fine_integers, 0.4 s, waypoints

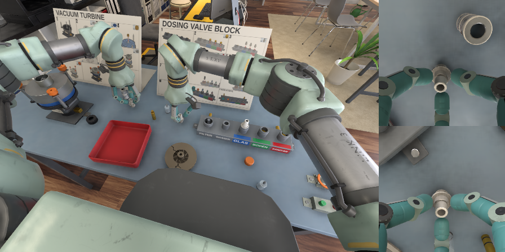R 476 155 40, 0 0 -100, -42 91 0, 24, tips 0 -20 146, 17 10 146, -17 10 146. L 510 382 40, 0 0 -100, 95 31 0, 24, tips 0 20 146, 17 -10 146, -17 -10 146. Base. Head 14 52. Camera 99 22 485, 59 15 -79, 25 -97 0
47605,15493,4028,6781,-30671,-47,2391,0,-2023,14640,1726,968,14625,-1724,983,14627,50962,38182,3953,18432,25436,-44,2393,0,2003,14611,1724,-1004,14635,-1733,-981,14645,0,0,0,2504,9082

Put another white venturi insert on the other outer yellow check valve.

47660,15487,3888,6759,-30666,-4,1342,0,-1367,14643,1231,730,14632,-1226,726,14634,50957,38184,3955,18434,25431,-43,2379,0,1933,14603,1730,-1017,14631,-1739,-992,14641,-3,-4,1,2497,9076
